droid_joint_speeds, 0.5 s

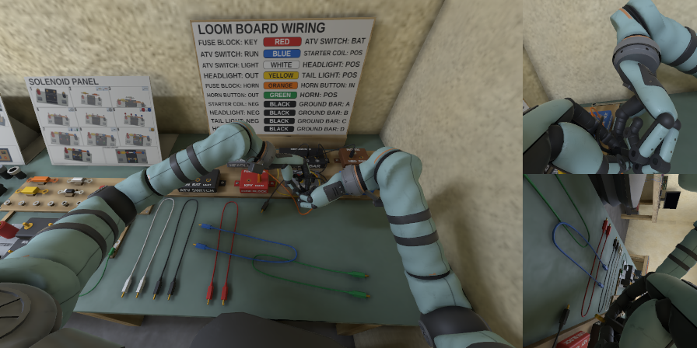R joints 37 13 -15 103 110 -112 -69, 445 1 116, 46 55 -70, -77 64 0, 0, tips 13 30 90, 16 47 91, 5 38 52. L joints 49 39 -38 104 101 -67 33, 447 6 138, -31 -46 -83, -67 73 -15, 2, tips 13 -29 105, 13 -50 105, 6 -37 62. Torso joints 279. Base. Head 14 43. Camera 120 20 545, 64 18 -74, 24 -97 -2

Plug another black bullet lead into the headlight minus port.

[0.00, 0.00, 0.00, 0.00, 0.00, 0.00, 0.00, 1.00, 0.000, 0.000, 0.000, 0.000, 0.000, 0.000, 0.000, 0.000, 0.000, 0.00, 0.00, 0.00, 0.00, 0.00, 0.00, 0.00, 1.00, 0.002, -0.027, -0.009, 0.003, 0.020, -0.009, 0.000, 0.000, -0.009, 0.000, 0.000, 0.000, 0.000, 0.00, 0.00]
